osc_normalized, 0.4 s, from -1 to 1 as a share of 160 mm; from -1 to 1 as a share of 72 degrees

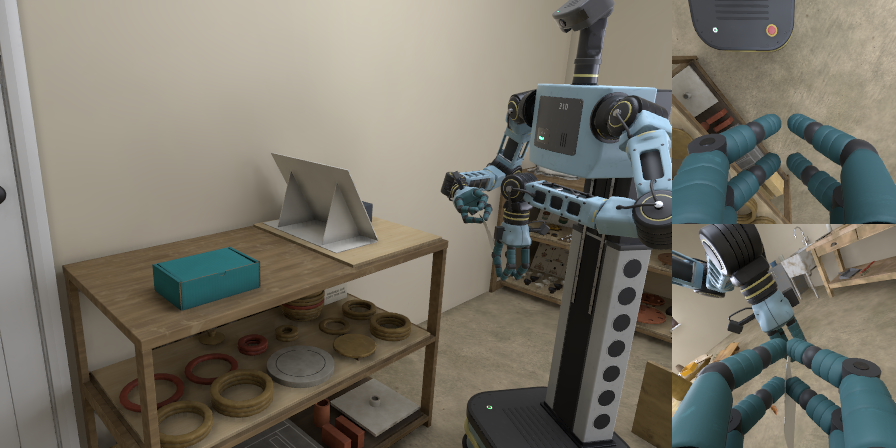R 308 -2 199, 3 99 -15, 88 -10 -47, 0, tips 19 -4 130, 19 9 130, -19 8 131, -19 -5 131. L 303 174 92, 0 0 -100, 0 100 0, 4, tips 19 10 131, 19 -10 131, -19 -10 131, -19 10 131. Base. Camera 948 1275 565, -17 -94 -28, -98 17 2

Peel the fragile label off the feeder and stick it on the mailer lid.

[0.000, 0.005, 0.000, 0.000, 0.000, 0.000, 1.00, 0.000, 0.000, 0.000, 0.000, 0.000, 0.000, 0.000, 0.000, 0.000, 0.000, 0.000, 0.000, 0.000, 0.004, -0.001, 0.000, 0.000, 0.000, 0.92, 0.000, 0.000, 0.000, 0.000, 0.000, 0.000, 0.000, 0.000, 0.000, 0.000, 0.000, 0.000, 0.065, 0.061, -0.010]
